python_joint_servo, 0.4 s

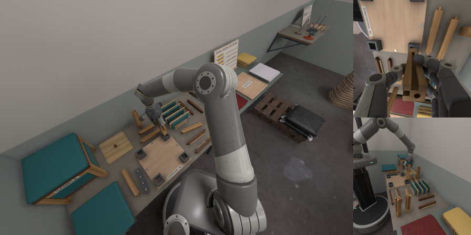R joints -28 48 38 92 -60 74 2, 417 444 244, 5 -17 -98, 51 85 -13, 29, tips 0 -23 176, 30 13 175, 0 29 179, -30 12 175. Torso joints 863. Base. Head 19 55. Camera 8 182 962, 55 18 -82, 32 -95 0
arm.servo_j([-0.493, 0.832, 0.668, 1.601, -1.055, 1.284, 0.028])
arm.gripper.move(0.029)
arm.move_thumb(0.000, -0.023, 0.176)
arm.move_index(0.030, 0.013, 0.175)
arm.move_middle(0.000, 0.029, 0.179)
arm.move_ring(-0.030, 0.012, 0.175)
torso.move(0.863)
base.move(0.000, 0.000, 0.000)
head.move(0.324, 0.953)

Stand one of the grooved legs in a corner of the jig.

arm.servo_j([-0.485, 0.851, 0.679, 1.603, -1.072, 1.269, 0.052])
arm.gripper.move(0.014)
arm.move_thumb(0.000, -0.008, 0.170)
arm.move_index(0.030, 0.012, 0.175)
arm.move_middle(0.000, 0.006, 0.171)
